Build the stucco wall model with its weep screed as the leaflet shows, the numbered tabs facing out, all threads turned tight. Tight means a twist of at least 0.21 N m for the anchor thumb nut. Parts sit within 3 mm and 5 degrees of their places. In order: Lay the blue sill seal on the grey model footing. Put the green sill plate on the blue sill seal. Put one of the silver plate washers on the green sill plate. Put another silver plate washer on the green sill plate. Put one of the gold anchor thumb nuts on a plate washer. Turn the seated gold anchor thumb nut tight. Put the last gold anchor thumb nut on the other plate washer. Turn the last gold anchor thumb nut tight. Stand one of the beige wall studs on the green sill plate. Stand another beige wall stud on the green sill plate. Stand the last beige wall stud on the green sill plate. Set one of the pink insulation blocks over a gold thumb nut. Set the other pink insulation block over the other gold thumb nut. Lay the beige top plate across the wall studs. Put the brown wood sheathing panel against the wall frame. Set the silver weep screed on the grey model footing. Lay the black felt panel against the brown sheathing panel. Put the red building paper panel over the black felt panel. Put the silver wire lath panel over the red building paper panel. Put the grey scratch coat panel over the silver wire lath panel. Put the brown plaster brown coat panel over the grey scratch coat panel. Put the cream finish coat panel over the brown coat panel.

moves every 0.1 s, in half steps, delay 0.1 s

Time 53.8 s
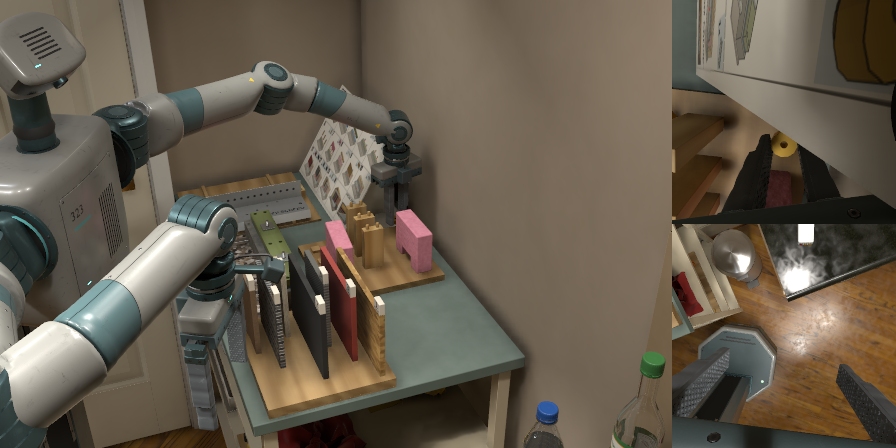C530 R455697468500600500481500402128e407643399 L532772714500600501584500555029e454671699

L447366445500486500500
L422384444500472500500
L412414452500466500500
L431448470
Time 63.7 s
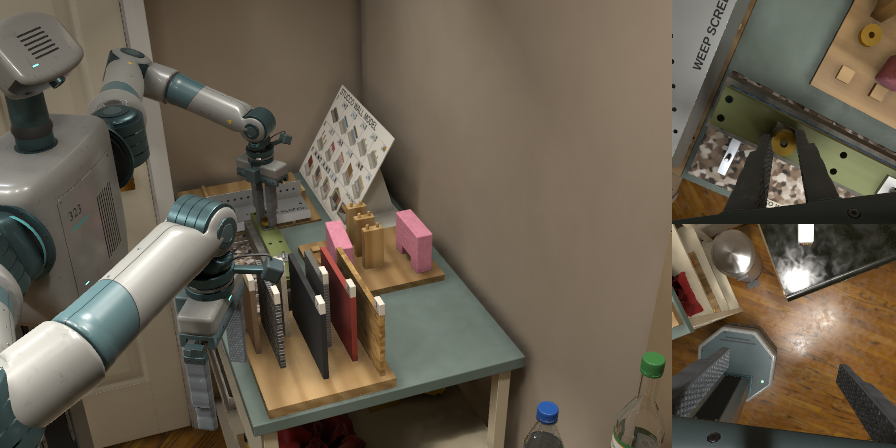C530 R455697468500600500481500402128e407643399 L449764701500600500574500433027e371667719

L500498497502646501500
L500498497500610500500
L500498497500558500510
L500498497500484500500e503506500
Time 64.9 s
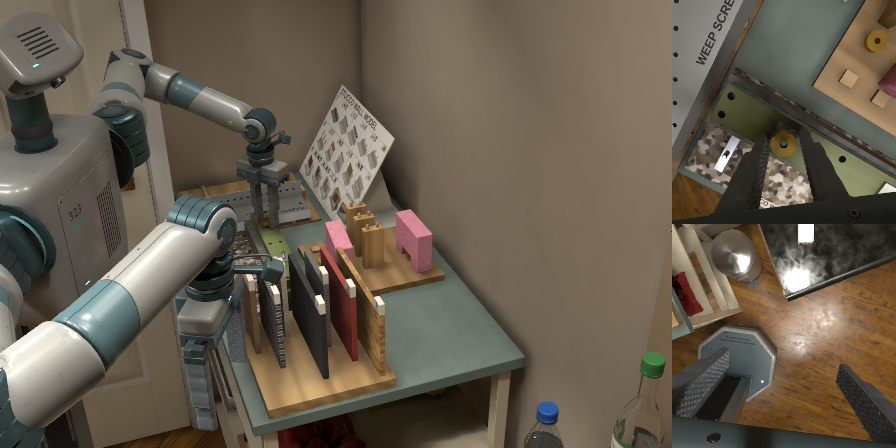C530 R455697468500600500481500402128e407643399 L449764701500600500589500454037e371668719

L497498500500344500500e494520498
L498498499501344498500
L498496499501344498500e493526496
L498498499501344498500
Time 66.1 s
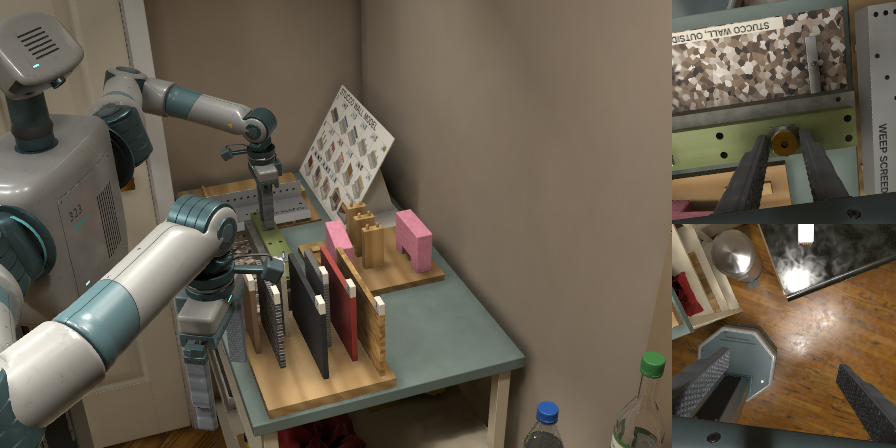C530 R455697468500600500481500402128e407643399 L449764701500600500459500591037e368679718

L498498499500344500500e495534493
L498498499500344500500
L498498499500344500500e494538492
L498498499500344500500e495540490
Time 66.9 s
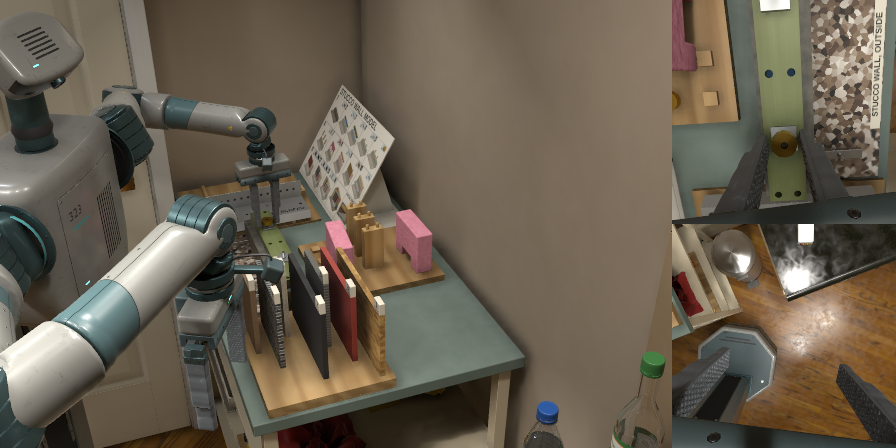C530 R455697468500600500481500402128e407643399 L449764701500600500412500452037e366689715

L498498499500442500463
L497498497500518500500e502496501
L498498499500582500500e505480507
L498498499500626500500
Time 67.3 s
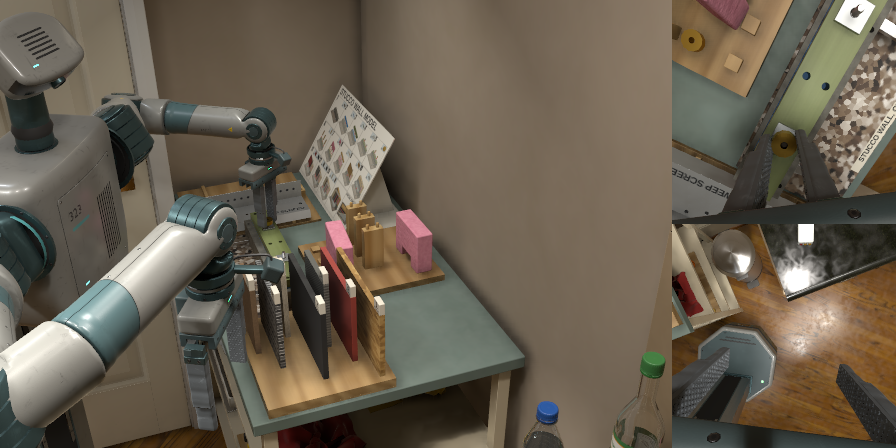C530 R455697468500600500481500402128e407643399 L449764701500600500440500420028e365692714

L498498499500646500500e508462512
L498498499500652500500e508462512
L498498499500654500500
L498498499500656500500e508466509
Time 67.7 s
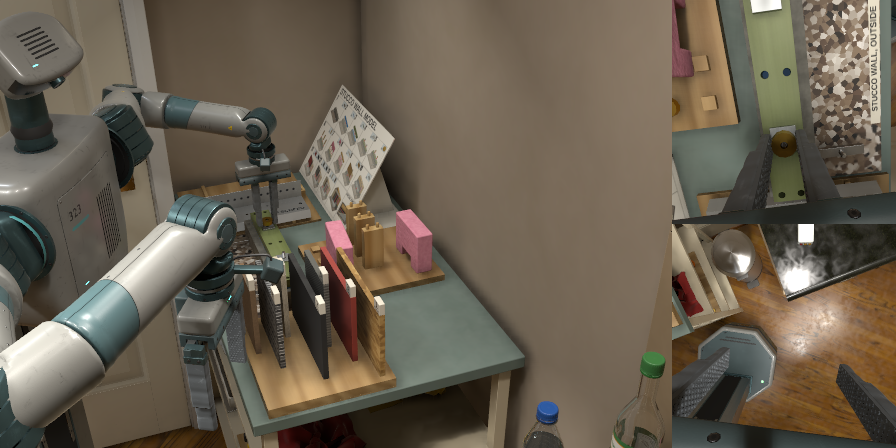C530 R455697468500600500481500402128e407643399 L449764701499600500403499477028e366687716

L498498499500656500500
L498498499500656500500e508472506
L498498499500656500500
L500498500500656500500e508474506
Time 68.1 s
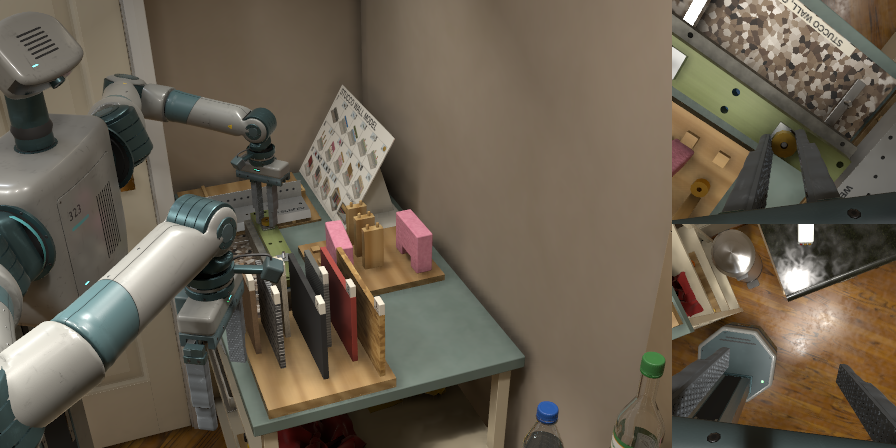C530 R455697468500600500481500402128e407643399 L449764701499600500417499555028e367681717

L500498500500656500500
L500498500500656500500e509478505
L501498498500656500500
L500498497500656500500e507480504
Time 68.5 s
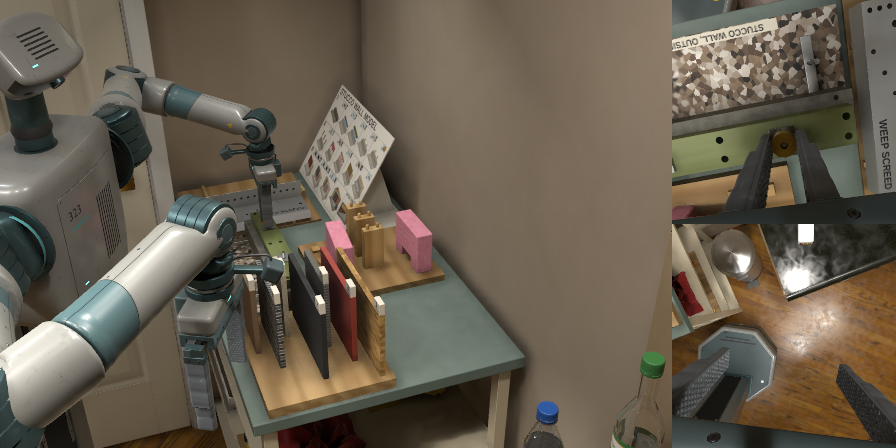C530 R455697468500600500481500402128e407643399 L449764701499600500484499599028e368677718

L500498497500656500500
L500498497500656500500e507478504
L500498497500656500500
L500498497500656500500e510478503
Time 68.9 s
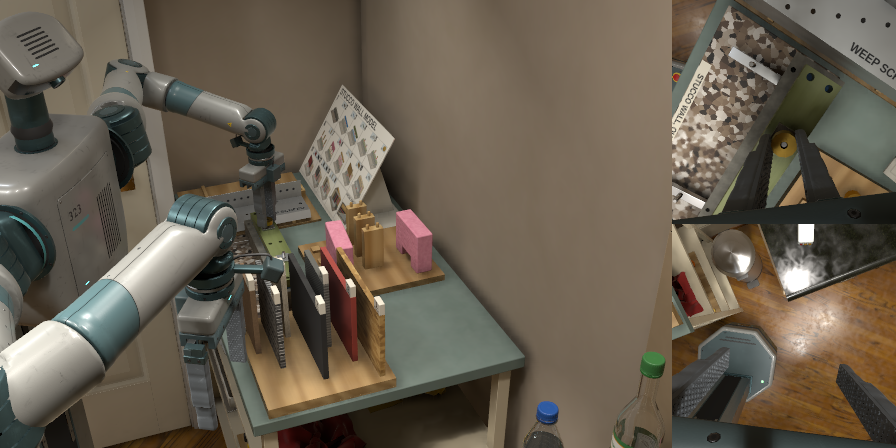C530 R455697468500600500481500402128e407643399 L449765701500600501561500579028e369673719

L498498499500656500500e509482502
L498498499499656502500
L498498499499656502500e510480503
L498498499499656502500
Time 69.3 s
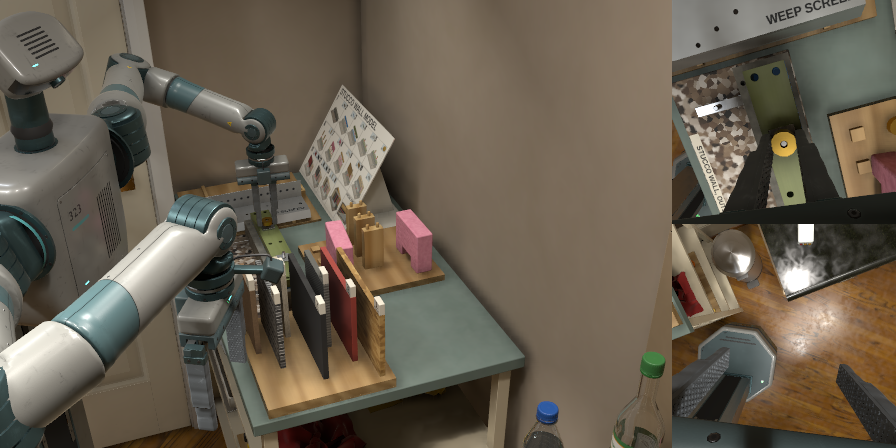C530 R455697468500600500481500402128e407643399 L449765701500600501600500509027e370670719

L498498499499656502500e510482503
L498498499499656502500e512486502
L498498499500656500500
L500498497500656500500e512488502
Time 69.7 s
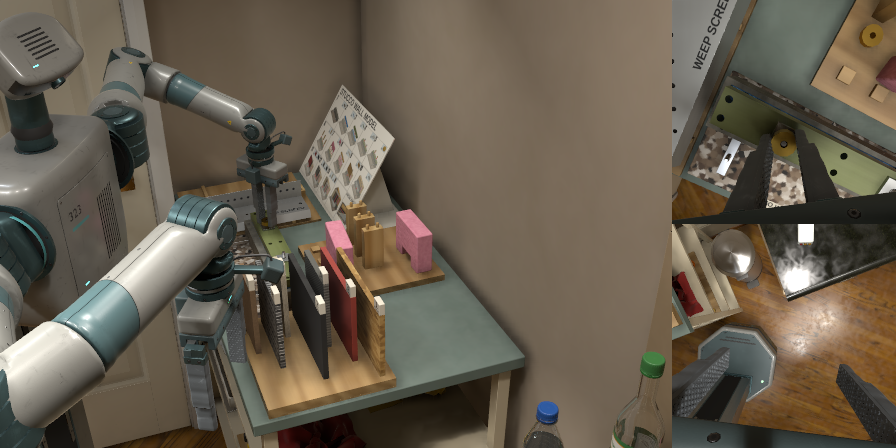C530 R455697468500600500481500402128e407643399 L449765701500600500574500433027e371667719

L500498497500648500500
L500498497500610500500
hold
hold
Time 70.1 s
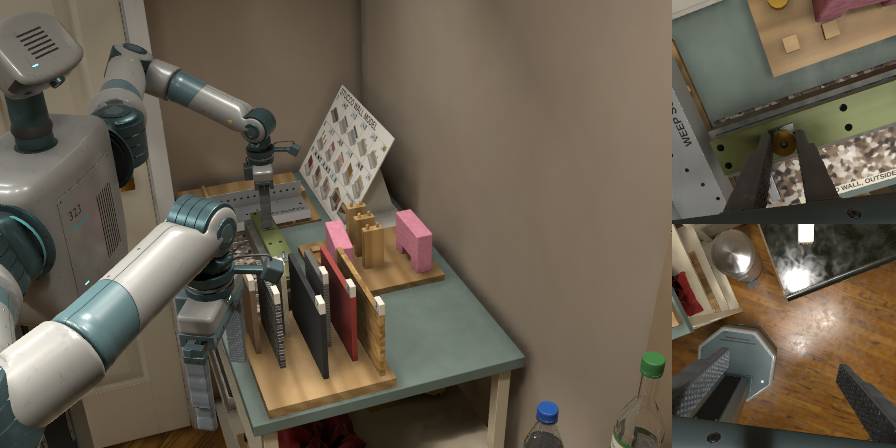C530 R455697468500600500481500402128e407643399 L449765701500600500506500400027e372664720

hold
hold
hold
L500498497500454500510e500506500
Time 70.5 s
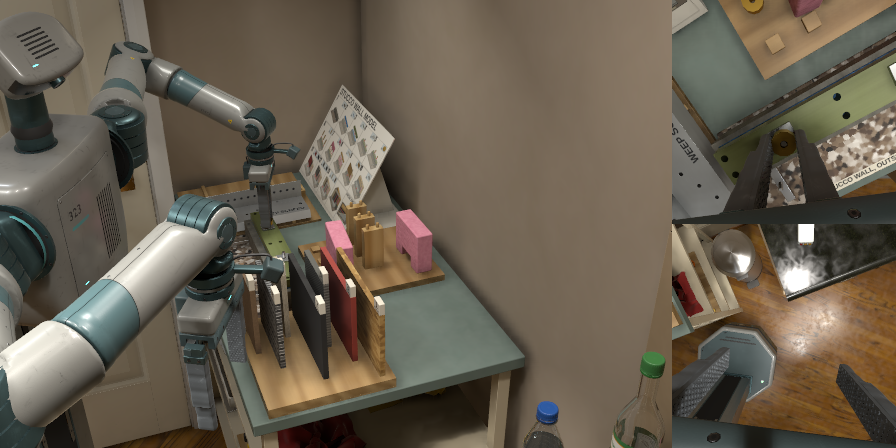C530 R455697468500600500481500402128e407643399 L449765701500600500494500400027e373664720

L500498497500408500500e498514499
L498498499502368501500
L496498499502352501500e493518499
L496498499500348500500
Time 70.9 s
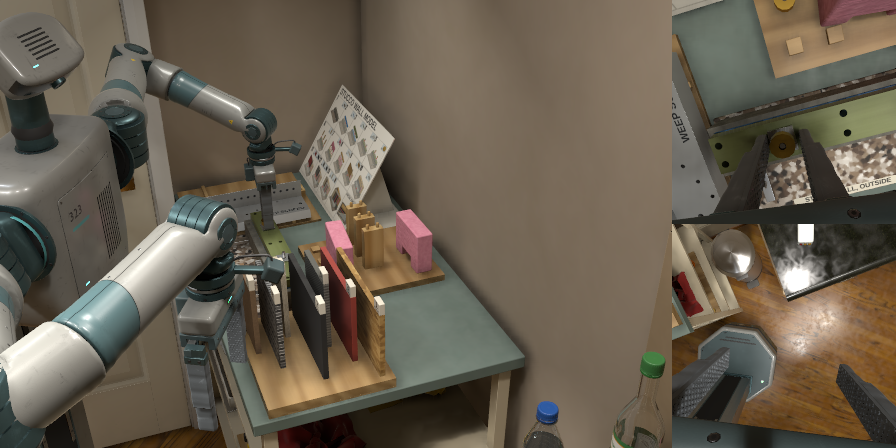C530 R455697468500600500480500402128e407643399 L449765700500600500528500404037e373665720

L497498500500346500500e491524498
L497498500500344500500
L497498500500344500500e494522498
L498498499501344498500
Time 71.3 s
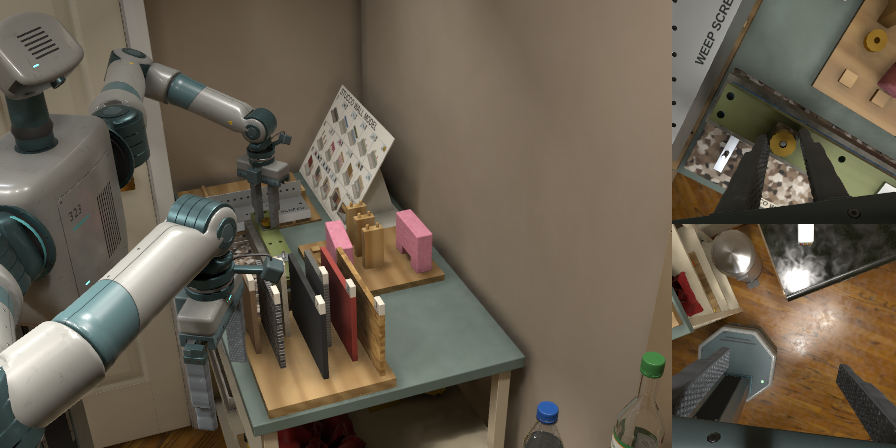C530 R455697468500600500481500402128e407643399 L449765701500600500589500454037e371668719

L498498499501344498500e494520498
L498498499501344498500e494522498
L498498499500344500500e494524498
L498498499500344500500e494524498
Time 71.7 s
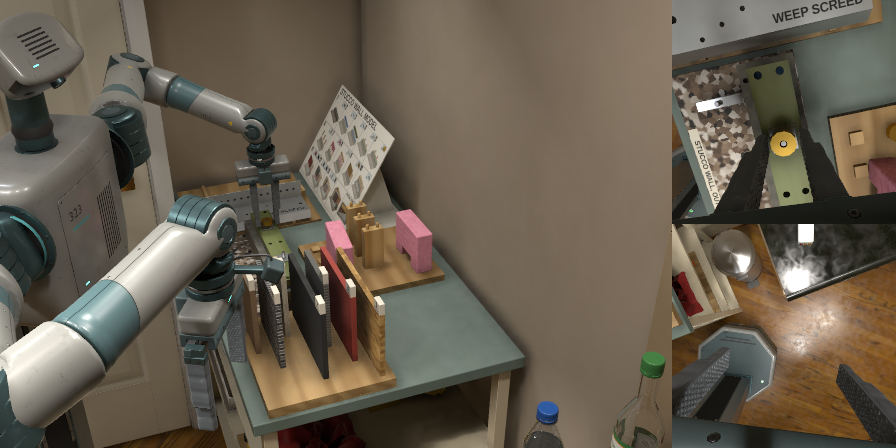C530 R455697468500600500481500402128e407643399 L449765701500600501594500534037e370671719

L497498500500344500500e493526496
L497498500501344498500
L497498500501344498500e494528495
L497498497501346498500
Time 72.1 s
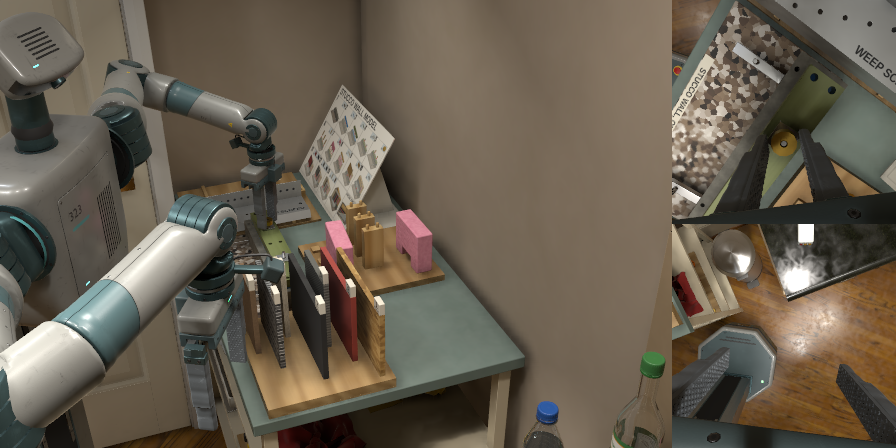C530 R455697468500600500481500402128e407643399 L449765701500600500539500592037e369675718

L497498497500346500500e494530495
L498498499500346500500
L498498499500344500500e494530495
L498498499501344498500e495532493
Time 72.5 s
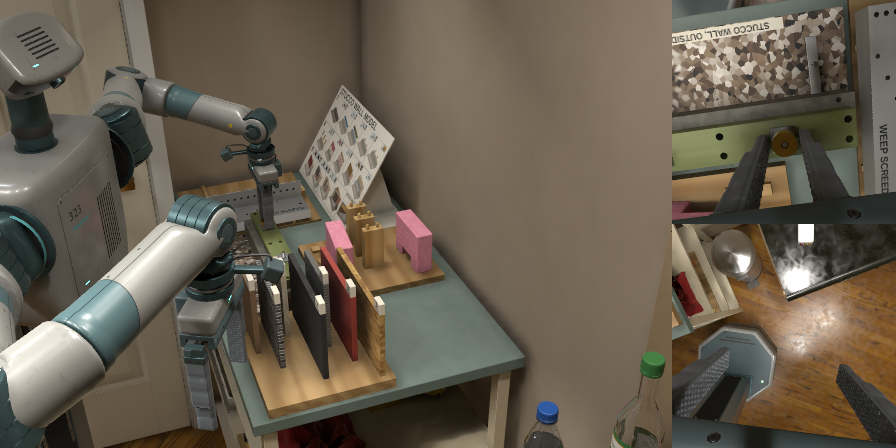C530 R455697468500600500481500402128e407643399 L449765701500600500459500591037e368678718

L498498499501344498500
L498498499501344498500e494534492
L498498499500344500500e496536492
L498498499500344500500
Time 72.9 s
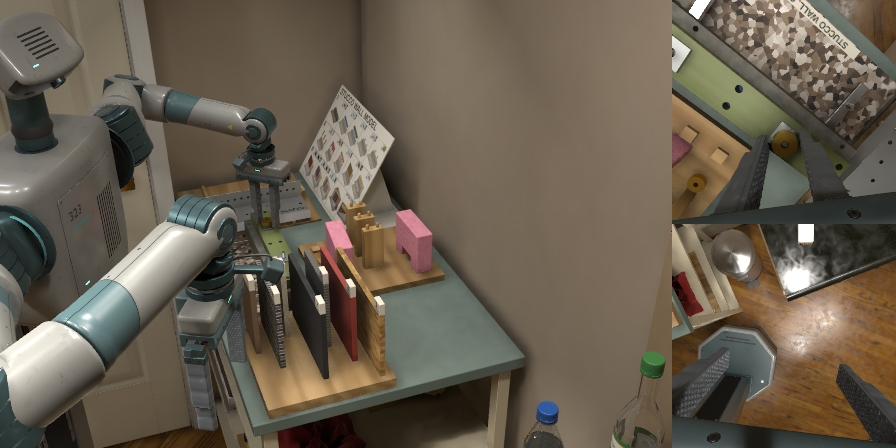C530 R455697468500600500481500402128e407643399 L449765701500600500405500532037e367683717

L497498500500344500500e495538490
L497498500500344500500e496540489
L497498497500352500500
L497498497500390500500
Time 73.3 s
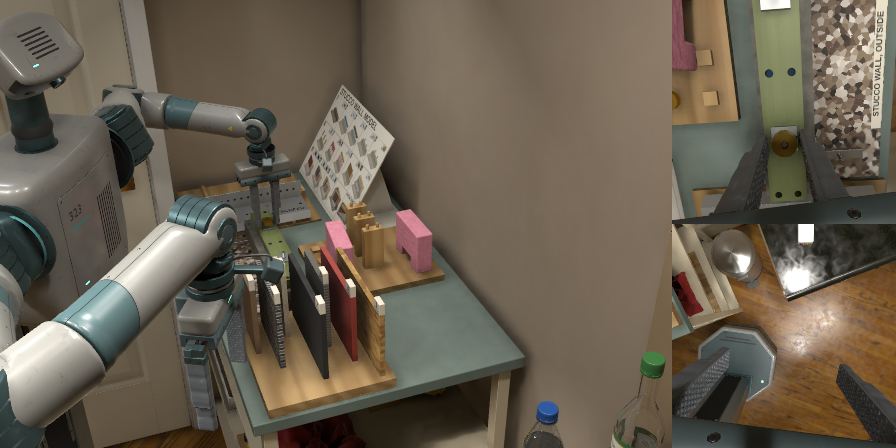C530 R455697468500600500481500402128e407643399 L449765701500600500412500452037e366689715

L498498499500442500463e501516496
L498498499500518500500
L498498499500580500500e505482507
L498498499500626500500e507468511
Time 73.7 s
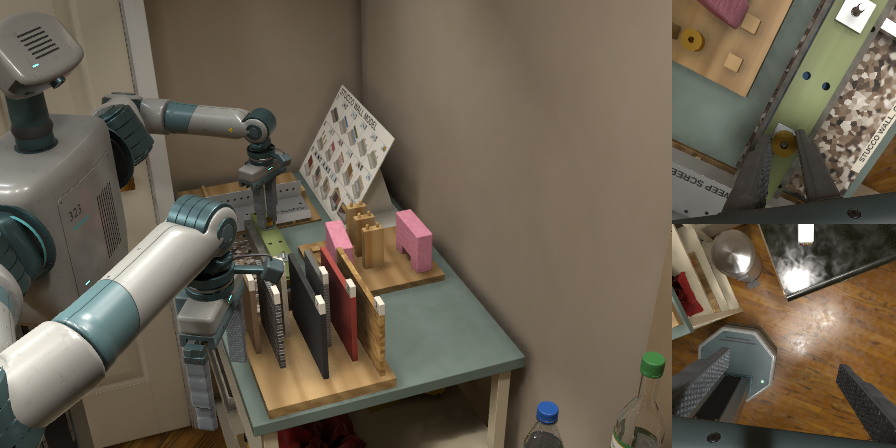C530 R455697468500600500481500402128e407643399 L449765701500600500440500420028e365692714

L498498499500646500500
L498498499500654500500e509462511
L498498499500654500500e508466509
L498498499500656500500
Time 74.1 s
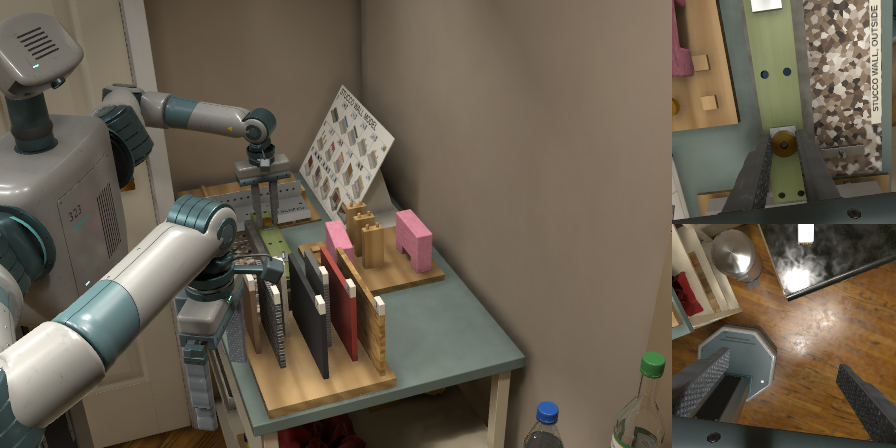C530 R455697468500600500481500402128e407643399 L449765701500600500403500477028e366687716

L498498499500656500500e511464509
L498498499500656500500e509468508
L498498499500656500500
L498498499500656500500e513472506
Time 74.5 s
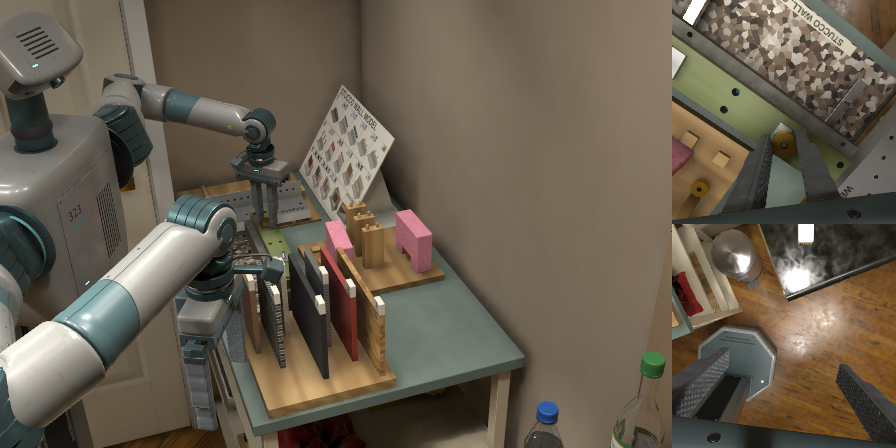C530 R455697468500600500481500402128e407643399 L449765701500600500417500555028e367681717

L498498499500656500500e513472506
L498498499500656500500e512476505
L500498497500656500500e515478504
L500498497500656500500
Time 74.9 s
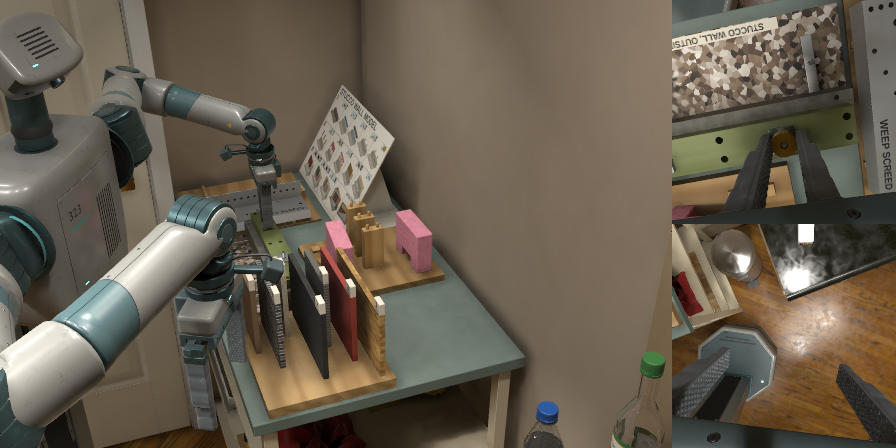C530 R455697468500600500481500402128e407643399 L449765701500600500484500599028e368677718

L500498497500656500500e512476505
L500498497500656500500
L500498497500656500500e512476505
L500498497500656500500e513482503
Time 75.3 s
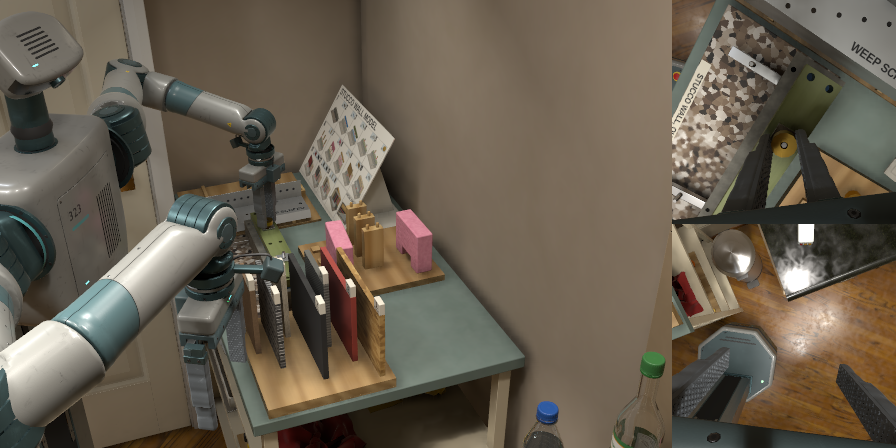C530 R455697468500600500481500402128e407643399 L449765701500600500561500579028e369673719

L500498497500656500500
L500498497500656500500e510480503
L500498497500656500500e510478503
L498498496500656500500e509484502
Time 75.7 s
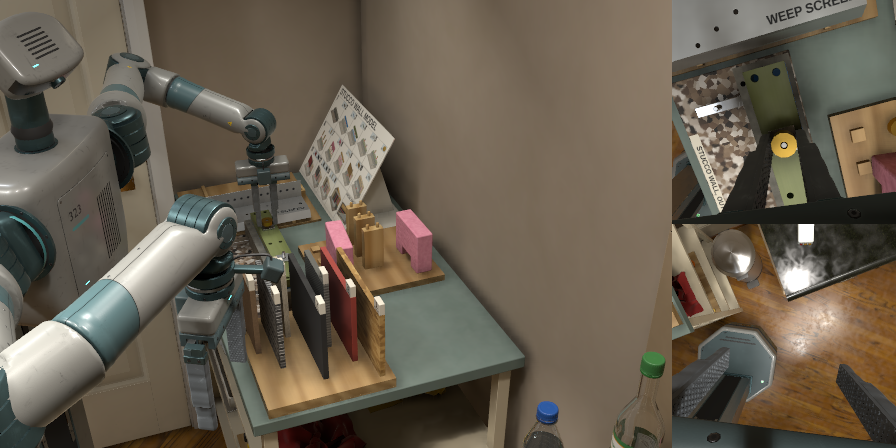C530 R455697468500600500481500402128e407643399 L449765701500600500600500509028e371670719

L498498496500656500500
L498498496500656500500e512484502
L498498496500656500500
L498498496500656500500e512486502
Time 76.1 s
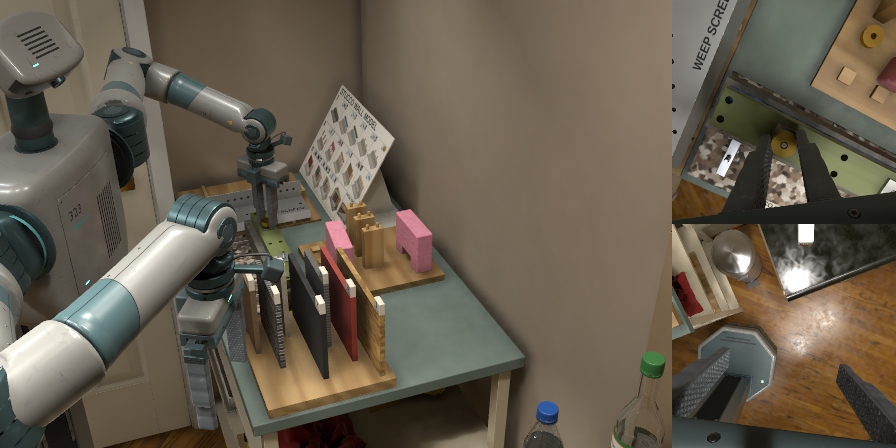C530 R455697468500600500481500402128e407643399 L449765701500600500574500433028e372667719

L498498496500648500500
L497498497500610500500
L497498497500566500500
hold
